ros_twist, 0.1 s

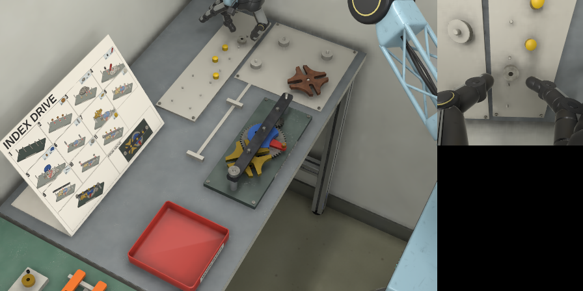R 871 -418 45, 1 0 -100, 100 2 1, 50, tips 0 -38 176, 30 124 157, 0 35 178, -30 124 157. Base. Camera 154 940 1371, 32 -54 -78, -86 -51 0

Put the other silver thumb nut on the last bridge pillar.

twist: {linear: {x: 0.014, y: 0.017, z: -0.072}, angular: {x: 0.00, y: 0.00, z: 0.00}}
gripper: {position: 0.045}
thumb: {thumb_x: 0.000, thumb_y: 0.037, thumb_z: -0.001}
index: {index_x: 0.000, index_y: 0.000, index_z: 0.000}
middle: {middle_x: 0.000, middle_y: -0.031, middle_z: -0.003}
ring: {ring_x: 0.000, ring_y: 0.000, ring_z: 0.000}
cmd_vel: {linear: {x: 0.000, y: 0.000}, angular: {z: 0.00}}
